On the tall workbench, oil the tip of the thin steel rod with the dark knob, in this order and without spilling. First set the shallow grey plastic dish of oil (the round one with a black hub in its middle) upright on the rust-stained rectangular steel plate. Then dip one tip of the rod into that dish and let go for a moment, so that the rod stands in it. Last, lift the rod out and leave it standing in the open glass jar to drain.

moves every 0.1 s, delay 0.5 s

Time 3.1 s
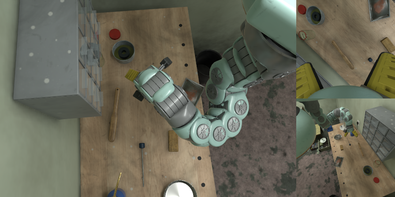C574 R504678314495597525583518448087e533634270

hold
R500502500
R500508500e500508500
R500516500e500516500
R500523500e500522500
R500527500e502524501
R500524501e501523501
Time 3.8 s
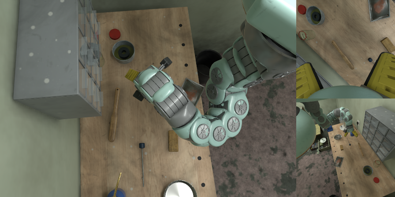C574 R504678314495597525583518448087e533634270

R500520500e500520500
R500519500e500520500
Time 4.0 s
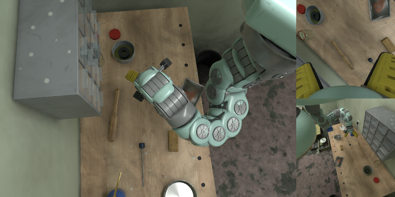C574 R504681314495597525583518448087e533635270

R500519500e500519500
R500518500e499519500
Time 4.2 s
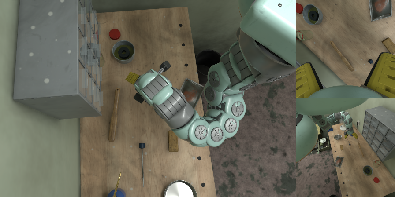C574 R504686314495597525583518448087e533640270

R500519500e500519500
R500517500e499518499
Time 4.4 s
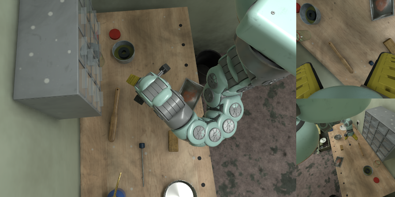C574 R504691314495597525583518448087e534645271

R500510500e498514499
hold
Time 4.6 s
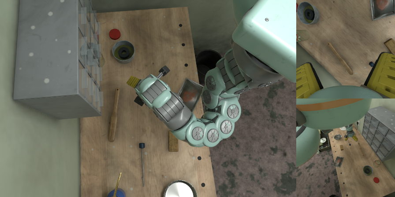C574 R504695314495597525583518448087e534649271

hold
hold
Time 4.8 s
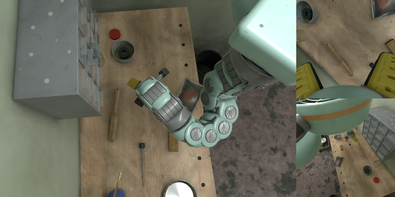C574 R504699314495597525583518448087e534653271

hold
hold
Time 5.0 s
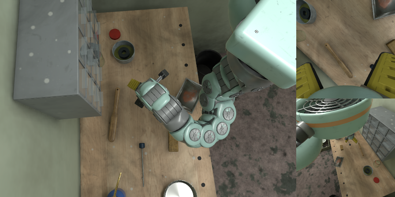C574 R504703314495597525583518448087e534657271

hold
hold
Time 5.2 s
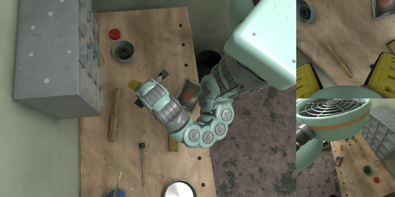C574 R504702314495597526583518448087e533659270

hold
hold
hold
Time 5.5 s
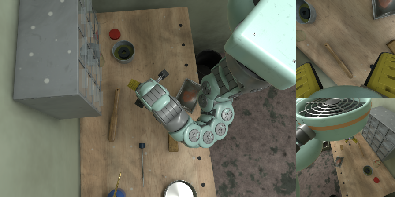C574 R504703314495597525583518448087e533659270

hold
R500497512502497496460e490506507
R500495524504493492460e480509515
R500496534504491488460
R499499539503490486460
R497504544503489486460
R496508547504488487460e477508534
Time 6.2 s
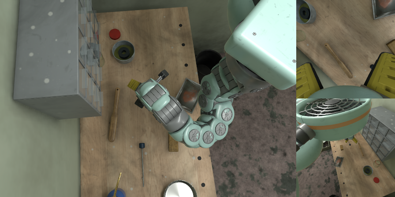C574 R504703314496597526584517448087e533659270

R494514549504488490460e484509534
R492519548504489495463e490513534
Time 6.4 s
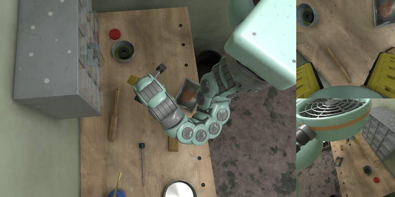C574 R504701320501596529588513454083e529661273

R491524547506490500500e498517530
R490528545507490503500e503518527
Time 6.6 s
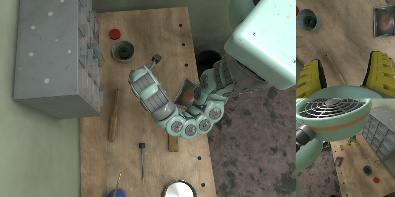C574 R504701329509595531592504461069e523663279

R489531543507491506500
R489533541508492509500
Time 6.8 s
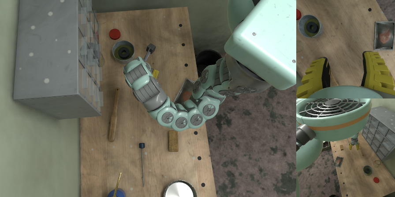C574 R502705342516592536596495471049e516666291

R488534539509492511500
R488536537509492511500
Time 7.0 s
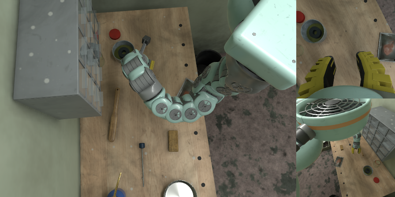C574 R501708349515591539597494477036e515668294

R489538534508493511500
R490537530508494510500
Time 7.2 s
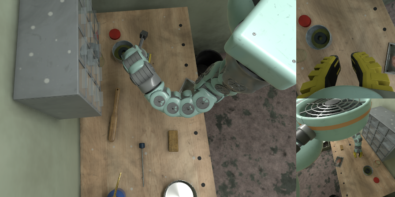C574 R498714359511589544599497483022e515671301

R492531522507495507500
R494523514505496504500
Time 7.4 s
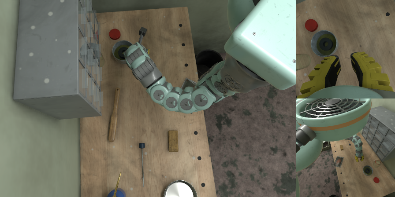C574 R496722368503587549599503488022e517676307

R497512506
R498503501
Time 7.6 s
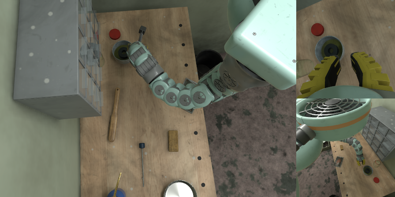C574 R494730375494584554599510494022e519681312

hold
hold
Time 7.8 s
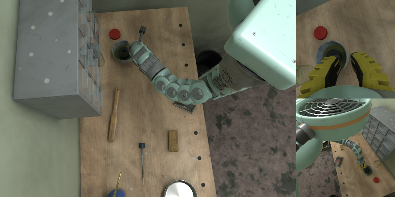C574 R492737382488580559599516499022e522687318

hold
hold
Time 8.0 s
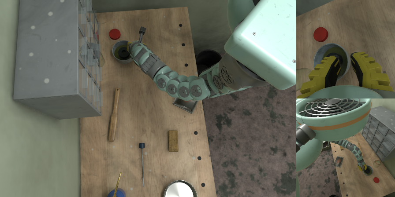C574 R491742384485578560598517502022e524690322

R499499500500500501500
hold
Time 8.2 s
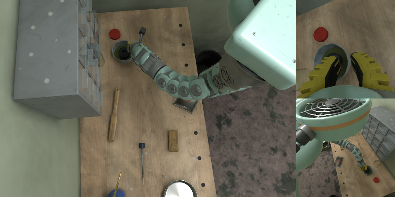C574 R491742384484578560598518502022e524691322

hold
hold
R497510503500499500500
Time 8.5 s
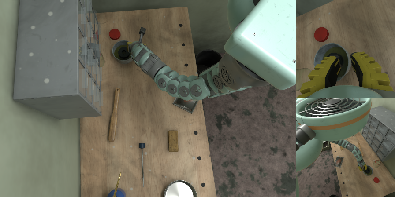C574 R490742384484578560598519502022e524691322

R494520505501498500500
R495523505
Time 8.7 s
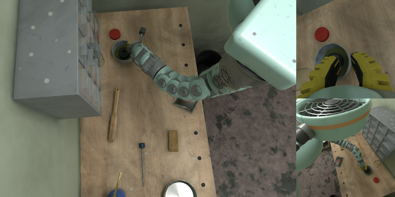C574 R490741384483578560598519502022e524691322

R497522502
R498520502
R500519501
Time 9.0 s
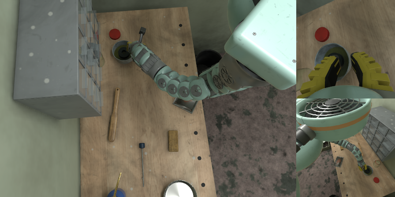C574 R490741384483578560598519502022e524690322

R501518500
R500515501500500500500
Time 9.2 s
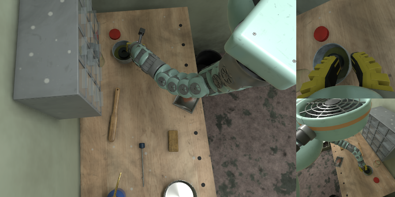C574 R489745385482577561598519504022e525692325

R500510500
hold
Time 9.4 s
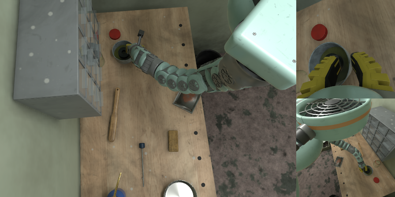C574 R488751386482577561598519504022e525694330

hold
R500500500500500500478
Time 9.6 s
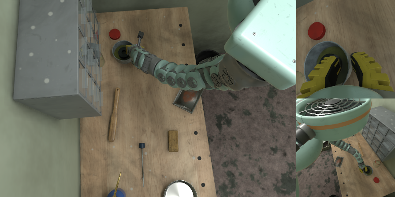C574 R488755386482578560598519504022e525694331

hold
hold
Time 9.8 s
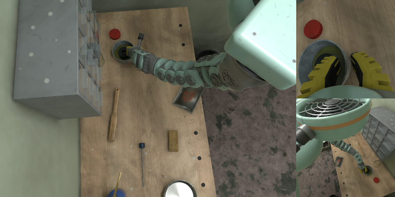C574 R488758386482578560598519504022e524694334

hold
hold
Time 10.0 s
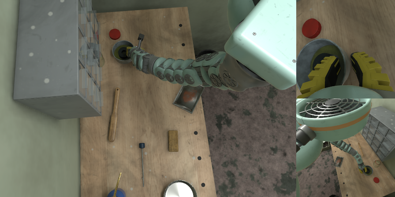C574 R488759386482578560598519504022e524694334

hold
hold
hold
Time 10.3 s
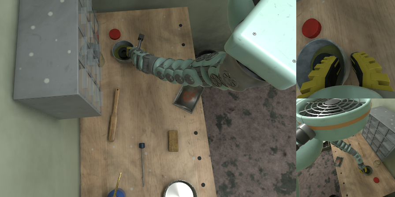C574 R488759386482578560598519504022e524694334

hold
hold
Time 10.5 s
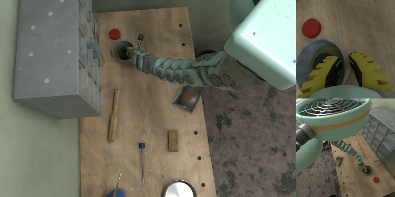C574 R488759386482578560598519504011e524694334

R500492499499500499500
R500483499
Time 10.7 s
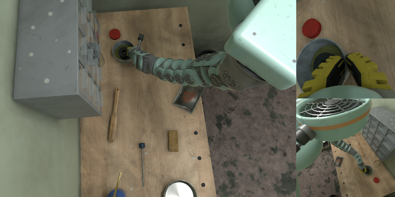C574 R488759386482578560598519504003e524694334

R499479500499499499500
R500482500499499499500
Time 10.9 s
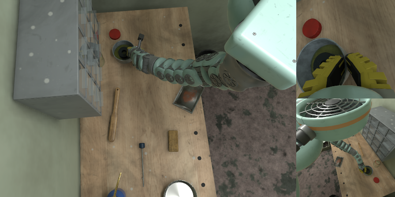C574 R488759386482578560598520504002e524694334

R500488500
hold
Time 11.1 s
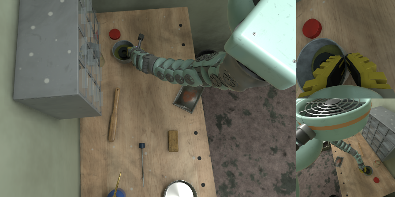C574 R488759386482578560598520504001e524694334

hold
hold
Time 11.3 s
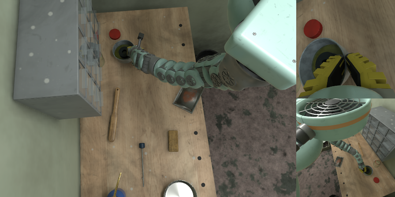C574 R488755386483578560598519504001e524694332

R500493499501502505500
R501487496501504509500e503498483
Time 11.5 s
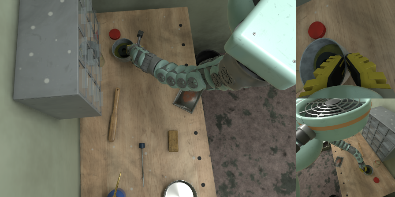C574 R488751386483579559598518504001e524693330

R510488488501510507500
R518490482501516503500
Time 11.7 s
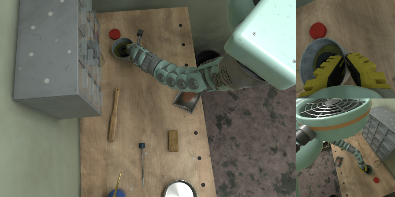C574 R488750386483579559598518504001e524692329

R525495473501518500500
R528497471501518499500
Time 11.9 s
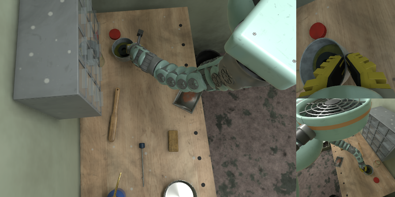C574 R488750386483579559598517504001e524692329

R529498469501517499500
R529498469501517500500e508498467
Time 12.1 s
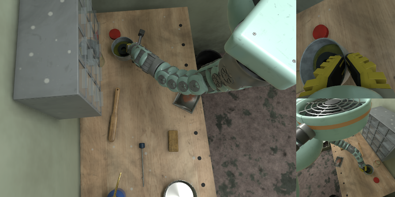C574 R488747385480577560597523502001e525692326

R530498469501517500500
R530499469500516500500
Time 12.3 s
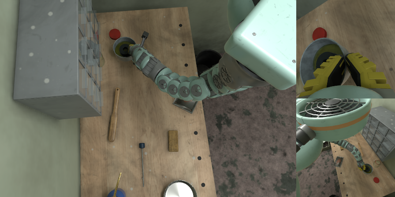C574 R492745381485577562596526491001e525692319

R529498470501516500500
R529500469500516499500
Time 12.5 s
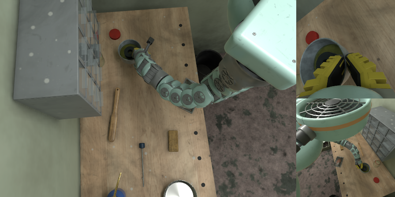C574 R498744375493577564594526479001e527693312

R529499470501517500500e510495477
R529499469501517500500
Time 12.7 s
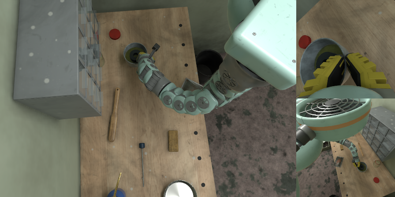C574 R505744369501576564591526467001e529692305

R529500468500516500500
R529499470500516500500
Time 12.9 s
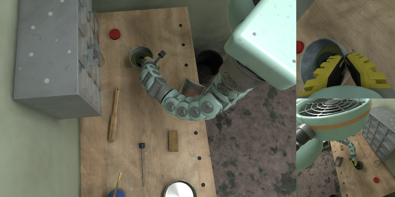C574 R512744362509577564586526457001e532692299

R529499470500517499500
R529500469501517499500e510493484
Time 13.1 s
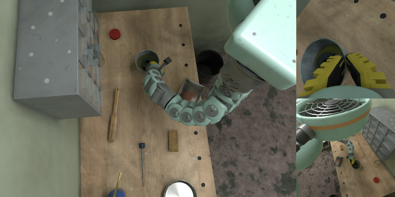C574 R518744356516577562581526447001e534691294

R529500469501517500500e511493485
R529500469500518500500e516495488
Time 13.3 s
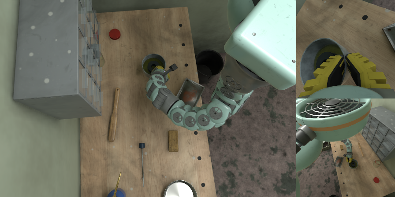C574 R525744349524577560574526437001e537690288

R529500469500518500500e520500492
R529501470500519500500e521501494
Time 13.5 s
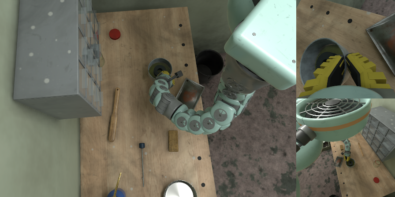C574 R531744343531577556566526429001e540689285

R528503471500519500500e518501496
R524505474500518500500
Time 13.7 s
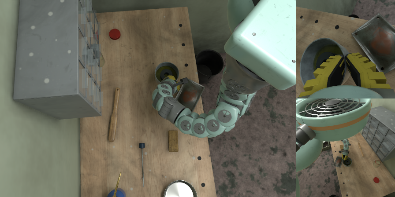C574 R538744336538576552556525421001e542687281

R517510481500514500500
R511516488500510500500
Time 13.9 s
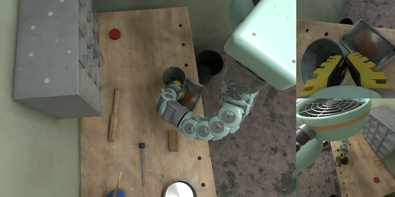C574 R544744330544577546546525415001e546686278

R506519495500505499500
R502519498
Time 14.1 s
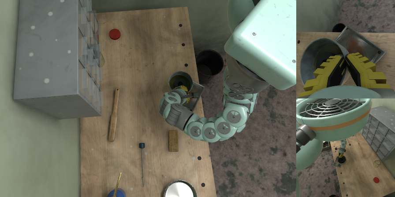C574 R551744323550577540533526409001e550686277

R500516500
R500512500
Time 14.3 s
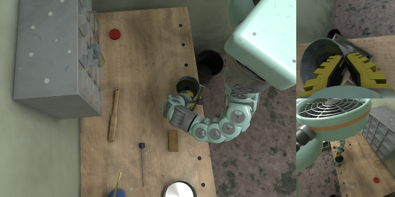C574 R556745318555577533521526406001e553685276

R500506500
hold
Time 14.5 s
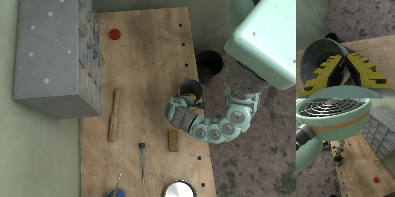C574 R559748315558577529513526404001e554687276

hold
hold
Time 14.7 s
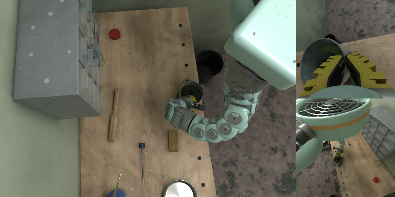C574 R559752315559576528512525404001e553690277

R499501500
R500503500
